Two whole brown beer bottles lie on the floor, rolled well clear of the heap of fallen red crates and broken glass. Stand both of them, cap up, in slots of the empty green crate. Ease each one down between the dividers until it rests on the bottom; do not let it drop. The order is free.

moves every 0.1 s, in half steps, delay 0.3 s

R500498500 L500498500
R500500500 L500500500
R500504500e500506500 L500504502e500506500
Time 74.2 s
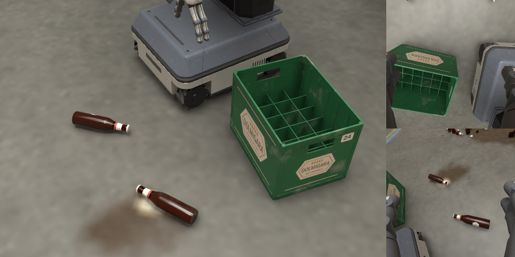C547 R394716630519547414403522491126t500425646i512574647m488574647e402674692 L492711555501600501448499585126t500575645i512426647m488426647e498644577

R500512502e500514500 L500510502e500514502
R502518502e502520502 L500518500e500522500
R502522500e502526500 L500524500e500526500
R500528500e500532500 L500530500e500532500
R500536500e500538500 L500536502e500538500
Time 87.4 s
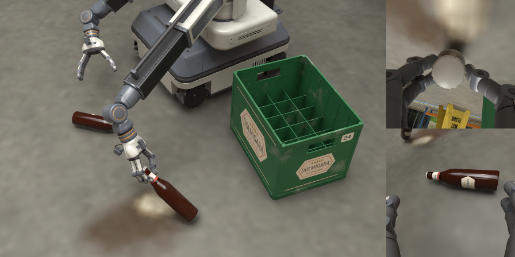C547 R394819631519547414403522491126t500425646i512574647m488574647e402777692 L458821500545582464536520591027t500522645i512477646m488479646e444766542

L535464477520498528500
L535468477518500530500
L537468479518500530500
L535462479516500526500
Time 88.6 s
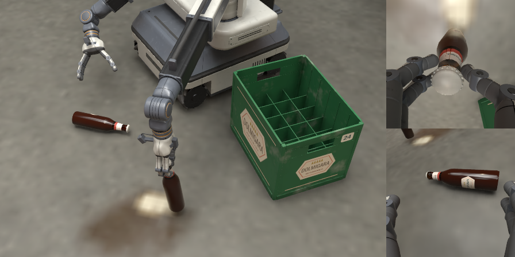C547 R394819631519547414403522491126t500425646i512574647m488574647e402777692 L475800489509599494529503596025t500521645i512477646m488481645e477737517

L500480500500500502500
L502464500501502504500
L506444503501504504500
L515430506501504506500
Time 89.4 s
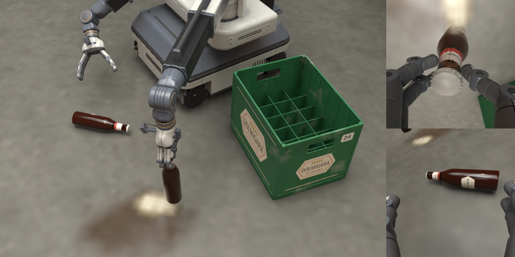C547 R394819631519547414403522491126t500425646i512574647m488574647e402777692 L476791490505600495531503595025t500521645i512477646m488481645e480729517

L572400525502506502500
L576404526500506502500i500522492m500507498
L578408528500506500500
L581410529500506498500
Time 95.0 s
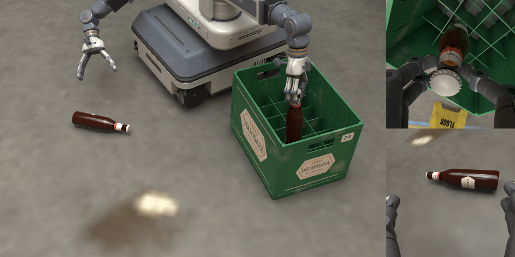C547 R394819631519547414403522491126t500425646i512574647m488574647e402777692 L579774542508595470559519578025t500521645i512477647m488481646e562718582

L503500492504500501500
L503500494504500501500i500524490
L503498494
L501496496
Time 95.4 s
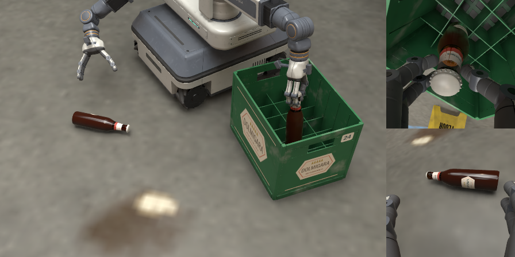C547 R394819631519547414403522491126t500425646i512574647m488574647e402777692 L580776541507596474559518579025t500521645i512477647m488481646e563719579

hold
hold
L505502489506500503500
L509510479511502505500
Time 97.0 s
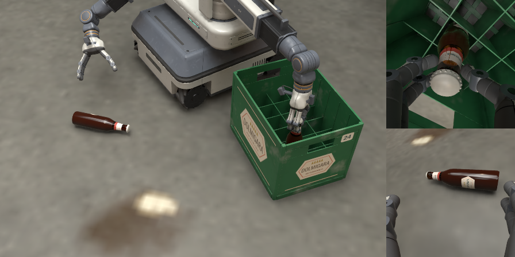C547 R394819631519547414403522491126t500425646i512574647m488574647e402777692 L582799534503599486559510580025t500521645i512477647m488481646e569735564

L500506500
L500502500
L498502502
hold
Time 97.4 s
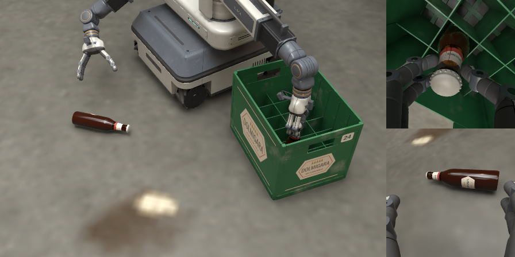C547 R394819631519547414403522491126t500425646i512574647m488574647e402777692 L582804534503599486559510580025t500521645i512477647m488481646e569740564

hold
L500502500
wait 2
L498504502t500486495i500519493m500505499
L498502502t500495498i500507498m500502499
L498500502t500501500i500499500m500499500
Lt500502500i500498500m500498500
L500498500t500503500i500497500m500497500
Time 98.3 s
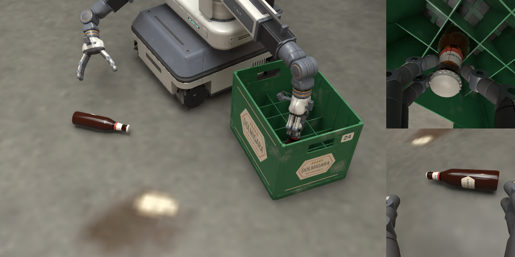C547 R394819631519547414403522491126t500425646i512574647m488574647e402777692 L582804534503599485559510580025t500521645i512477646m488481646e569740564

L500494500t500504500i500496500m500496500
L500484500t500511500i500491500m500488500
L498472502t500511500i500494500m500487500
L500446502t500507501m500492501
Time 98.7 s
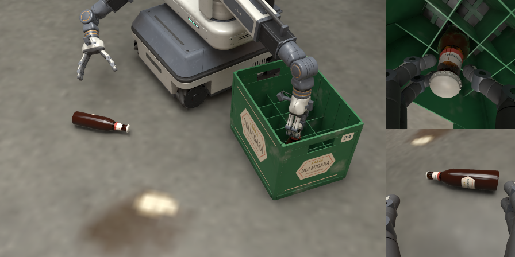C547 R394819631519547414403522491126t500425646i512574647m488574647e402777692 L582804534503599485559510580032t500525645i512474647m488478646e569740564

L498424500t500502501
L492418499496494499500
L480422499492488497500t500499500m500501500
L453426498490486497500
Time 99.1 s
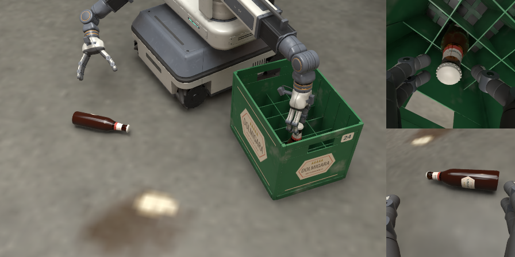C547 R394819631519547414403522491126t500425646i512574647m488574647e402777692 L582795534503599485559510580051t500535645i512468647m488466646e568735565

L427432496492488499500
L404446495494490501500
L394462494497490505500
L389478497501490506500
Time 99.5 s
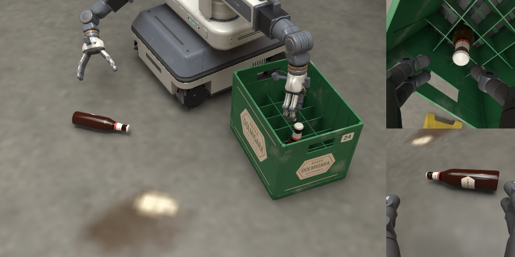C547 R394819631519547414403522491126t500425646i512574647m488574647e402777692 L577781533506598481553513584050t500534646i512467647m488467647e562722567

L387488497503492508500
L387498497505494507500
L385506501505494509500
L386512505507496509500
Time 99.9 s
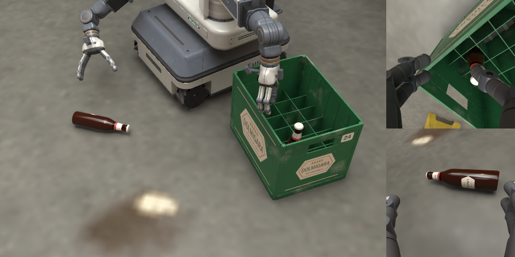C547 R394819631519547414403522491126t500425646i512574647m488574647e402777692 L552772532506598479545516588050t500534646i512467647m488467647e544716569

L388516509507496509500
L388522511508496511500
L389526515508496511500
L392528519508496511500
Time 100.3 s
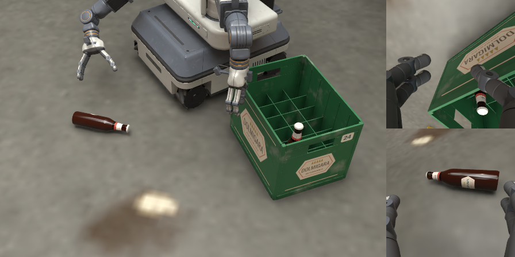C547 R394819631519547414403522491126t500425646i512574647m488574647e402777692 L527774533501599484541514590050t500534646i512467647m488467647e527717567

L394528522508496513500
L395532526508496513500
L397534530508496513500
L400536534510496513500
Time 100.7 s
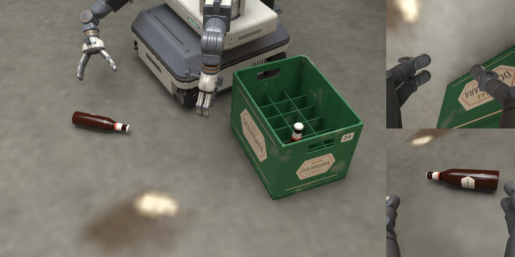C547 R394819631519547414403522491126t500425646i512574647m488574647e402777692 L506779536496599489537512592050t500534646i512467647m488467647e511721567

L400536538510496513500
L403538541508498515500
L405540543508498515500
L407540547510496515500
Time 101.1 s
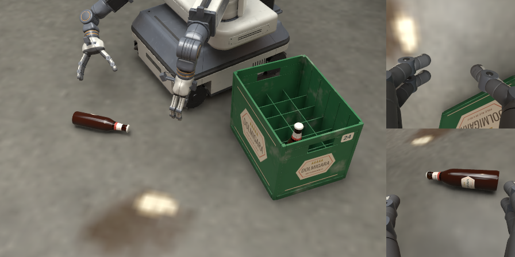C547 R394819631519547414403522491126t500425646i512574647m488574647e402777692 L480788543486599496533508594050t500534646i512467647m488467647e497727569

L408540549510496517500
L410542553510498517500
L413544554510498517500
L414546554512496516500
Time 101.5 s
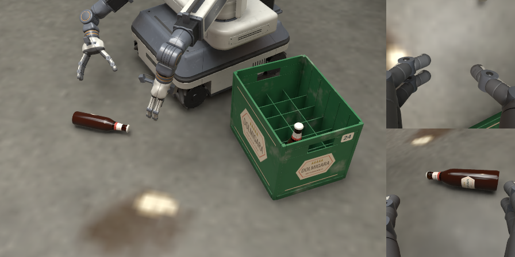C547 R394819631519547414403522491126t500425646i512574647m488574647e402777692 L459798553476597502529505595050t500534646i512467647m488467647e485735574

L417548556512498516500
L421554555514498516500
L425558555515498518500
L434562549515498518500
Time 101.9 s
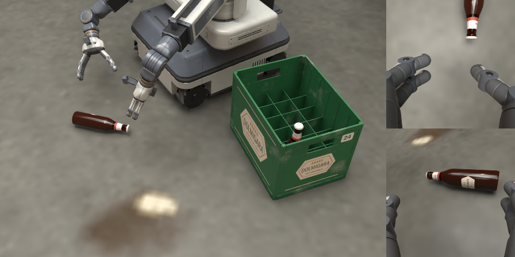C547 R394819631519547414403522491126t500425646i512574647m488574647e402777692 L439808565465593510527500596050t500534646i512467647m488467647e475745579

L445564544516498516500
L462560531514498512500
L477552521512500511500
L487540512509500507500
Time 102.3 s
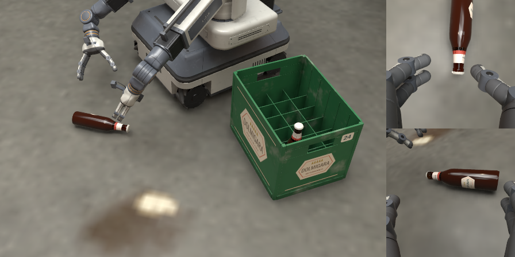C547 R394819631519547414403522491126t500425646i512574647m488574647e402777692 L423821577454587519526493596050t500534646i512467647m488467647e466758584

L495528507507500505500
L500512502
L502502500
hold
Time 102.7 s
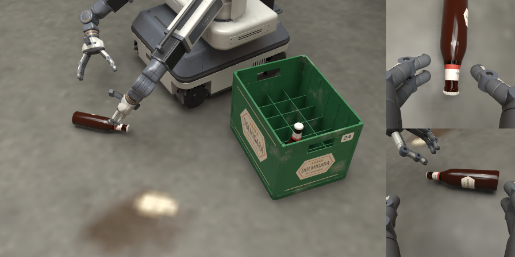C547 R394819631519547414403522491126t500425646i512574647m488574647e402777692 L418832581448582526526486596050t500534646i512467647m488467647e464770583

hold
L501512504t500498500i500502500m500502500
L501528508t500494499i500505499m500505499
L508546511t500498500i500502500m500502500
L512556513498500500500t500494499i500505499m500505499
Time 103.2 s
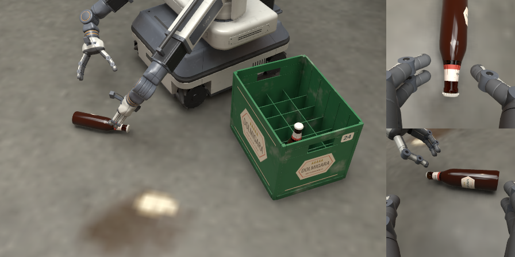C547 R394819631519547414403522491126t500425646i512574647m488574647e402777692 L418833581448581526526486595050t500534646i512467647m488467647e464773583

L506554511t500501500i500499500m500500501
L499546510m500499500
L497532506
L497522506m500499500
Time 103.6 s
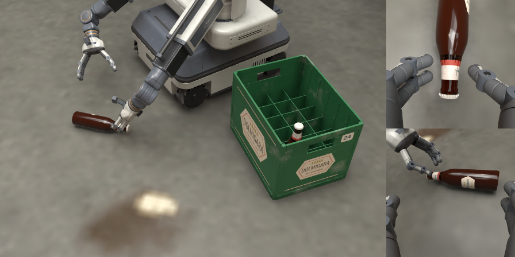C547 R394819631519547414403522491126t500425646i512574647m488574647e402777692 L420843584448581526526486596043t500530645i512471646m488470646e465780584

hold
hold
L500498500
hold
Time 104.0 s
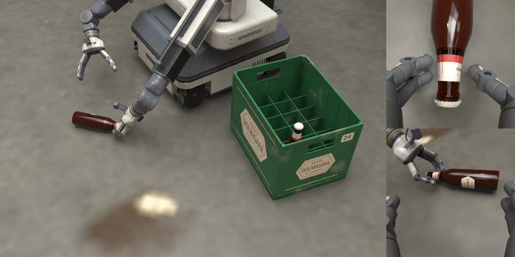C547 R394819631519547414403522491126t500425646i512574647m488574647e402777692 L419851585447581526526487596045t500531645i512470646m488470646e464787585

Lt500496500i500503500m500504500
L500496498i500504500m500505500
L500494498t500496500m500505500
Lt500496500i500504500m500505500
Lt500496500i500504500m500505500
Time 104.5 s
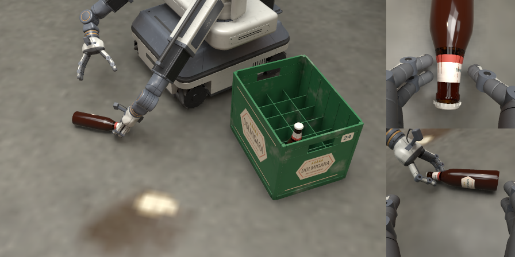C547 R394819631519547414403522491126t500425646i512574647m488574647e402777692 L419851585448581526526487596042t500530645i512471646m488471647e464788586

Lt500496500i500501500m500505500
Lt500501500i500499500m500505500
Lt500496499i500503499m500503499
Lt500487496i500510498m500509497
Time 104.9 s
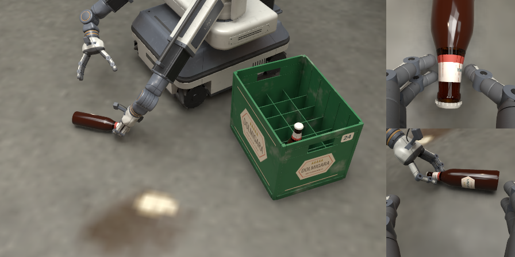C547 R394819631519547414403522491126t500425646i512574647m488574647e402777692 L419851585448581526526487596033t500526645i512474646m488477647e464787585

Lt500479493i500515496m500514495
hold
Lt500480493i500515496m500515495
Li500516496
Lm500516495
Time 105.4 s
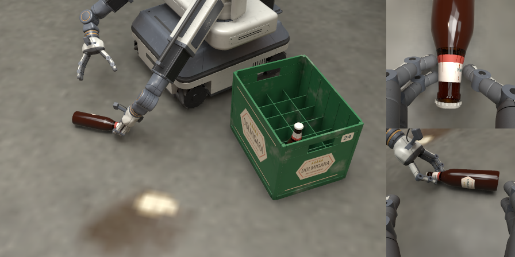C547 R394819631519547414403522491126t500425646i512574647m488574647e402777692 L419851585448581526526487596030t500524645i512475646m488478646e464787585

Lt500480492i500517495
Lm500516494
Lt500479492m500517494
Li500518495
hold
L500496500
L498486500
L496472501500498500500
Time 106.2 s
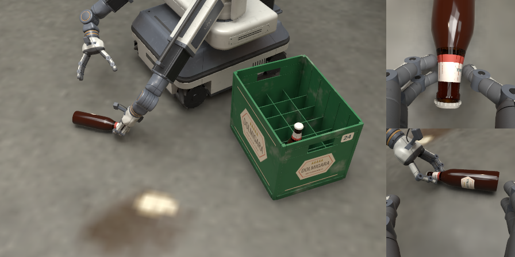C547 R394819631519547414403522491126t500425646i512574647m488574647e402777692 L419851585447581526526487596030t500523645i512475646m488478647e464787585

L490456503500496500500
L484444504500496500500
L477430507498494500500
L469422508498494500500
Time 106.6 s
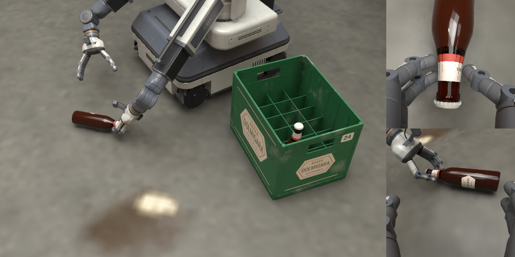C547 R394819631519547414403522491126t500425646i512574647m488574647e402777692 L419848585447581525526487596029t500523645i512475647m488478646e464785586

L461420511498494500500
L454424514498494502500
L448430517498494502500
L442436518496496501500
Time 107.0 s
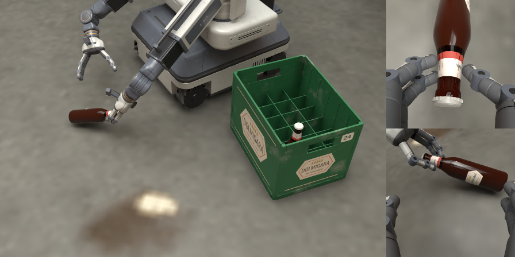C547 R394819631519547414403522491126t500425646i512574647m488574647e402777692 L413833587447582522521488597028t500523645i512476647m488479646e461773589

L434440519495496497500
L430446522495496491500
L430456522492498483500
L430464520491500477500i500516494m500513496
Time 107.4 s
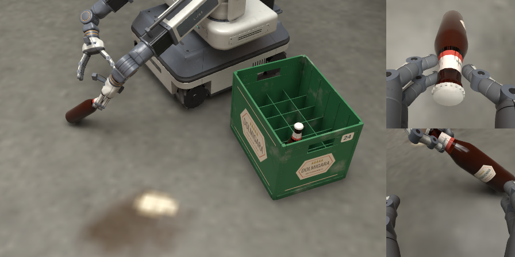C547 R394819631519547414403522491126t500425646i512574647m488574647e402777692 L403820590447583518518490598027t500523645i512477647m488480645e453761594

L434472519492500473500
L438476519492500471500
L442474518492500471500
L444470516492500473500
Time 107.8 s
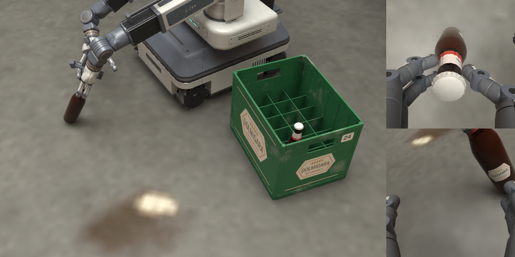C547 R394819631519547414403522491126t500425646i512574647m488574647e402777692 L386811594461591512515494599027t500523645i512477647m488481645e434751599

L453464512493500477500
L465458511494500483500
L477462507497500490500
L487472506499500494500
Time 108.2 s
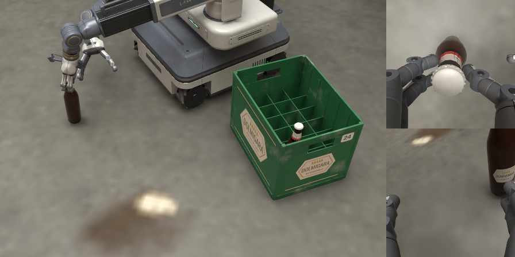C547 R394819631519547414403522491126t500425646i512574647m488574647e402777692 L374806598482598506514497599026t500522645i512477647m488481645e410744604

L494482503
hold
hold
L502482500
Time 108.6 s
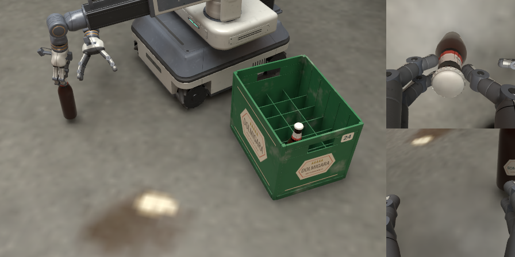C547 R394819631519547414403522491126t500425646i512574647m488574647e402777692 L370800599490599503513498599026t500522645i512477646m488481645e399738606

L504466497
L513448494500498500500
L525434489500496498500
L545424476i500517494
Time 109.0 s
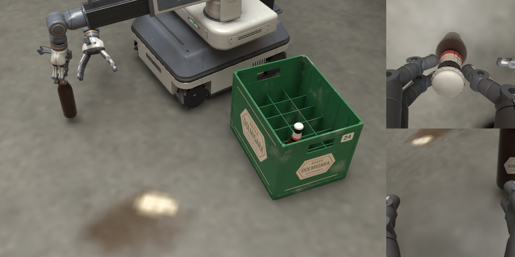C547 R394819631519547414403522491126t500425646i512574647m488574647e402777692 L370799599490599503513498599026t500522645i512477646m488481645e399736606

L564420465500496498500
L583422456499496496500
L594424449497496496500
L601430444
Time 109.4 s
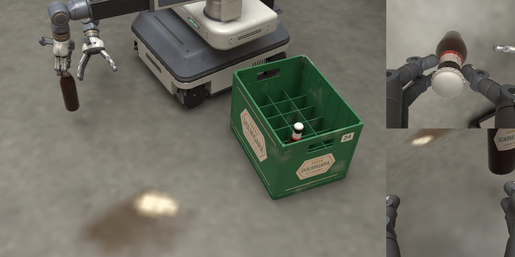C547 R394819631519547414403522491126t500425646i512574647m488574647e402777692 L377785595491600503511498599026t500522645i512477646m488481645e404726604

L603436442498498498500
L605440441497498496500
L607442441495496497500
L607444443495496497500
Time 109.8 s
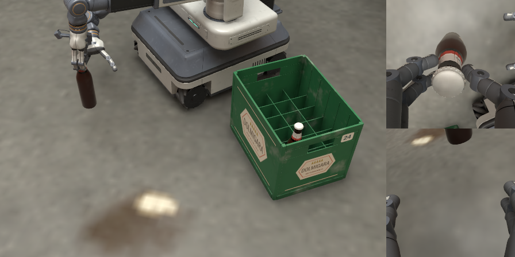C547 R394819631519547414403522491126t500425646i512574647m488574647e402777692 L398770584492600502508499600026t500522645i512477646m488481645e421713597

L607446443494498497500
L607448443494498497500m500512497
L610450445494496499500
L612450444494496499500
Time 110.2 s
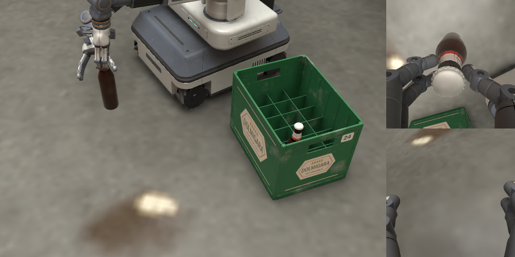C547 R394819631519547414403522491126t500425646i512574647m488574647e402777692 L421759571494600499506502600026t500522645i512477646m488481645e441704589

L612450444494496497500
L614452446494496497500
L614454448495496497500
L612452448495496497500
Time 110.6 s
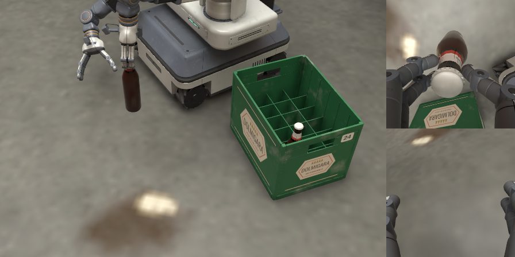C547 R394819631519547414403522491126t500425646i512574647m488574647e402777692 L445749559495600494504506600026t500522645i512477646m488481646e461697582

L612452446494496499500
L614454448494496499500
L616454450494496499500
L617454454496496499500
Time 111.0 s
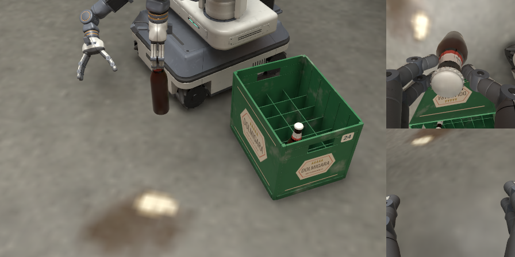C547 R394819631519547414403522491126t500425646i512574647m488574647e402777692 L470740547496600491501509600026t500522645i512477646m488481646e479690575

L617454458495496497500
L620458463495498497500
L621458467495498497500
L624460475495496495500
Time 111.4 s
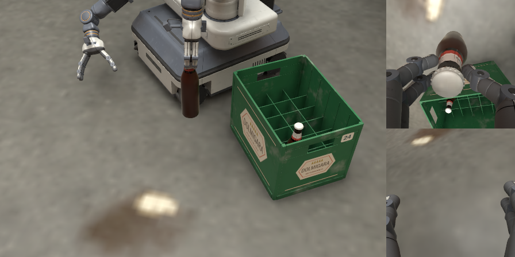C547 R394819631519547414403522491126t500425646i512574647m488574647e402777692 L495731537497599488498512599026t500522645i512477646m488481646e499682567

L627464481495496495500
L628468489495496493500
L629472497497496492500
L628480505499496492500
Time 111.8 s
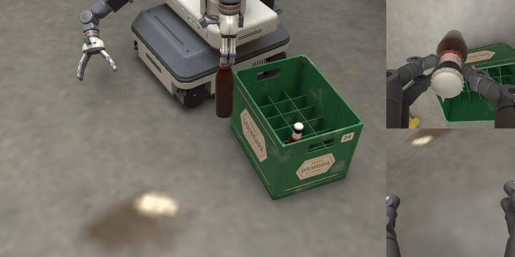C547 R394819631519547414403522491126t500425646i512574647m488574647e402777692 L522723530499599485496515599026t500522645i512477646m488481646e519676561

L629490513503496492500i500518493
L626504523505494491500
L623518530507494493500
L614538537512494496500
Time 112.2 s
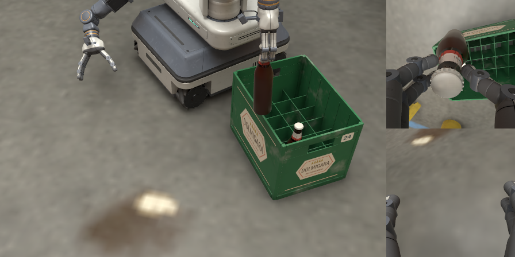C547 R394819631519547414403522491126t500425646i512574647m488574647e402777692 L550719530504599484494516598026t500522645i512477646m488481646e540672560

L605554544514494500500
L589574548517494504500
L575586548517496508500
L558594543516496512500
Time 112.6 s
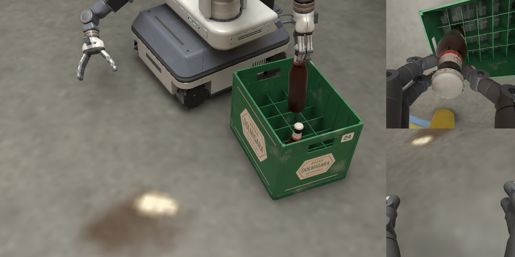C547 R394819631519547414403522491126t500425646i512574647m488574647e402777692 L576726537507599491490509599026t500522645i512477646m488481646e560675562

L543594537514496514500
L530586528510496515500
L521576519508496515500
L512564513506496513500
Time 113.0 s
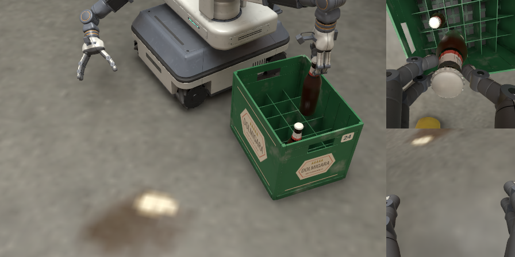C547 R394819631519547414403522491126t500425646i512574647m488574647e402777692 L590744546501600502487498599026t500522645i512477646m488481646e577691564

L507550507504496512500
L503532504501498510500
L502520500501500506500
L502506500501500504500
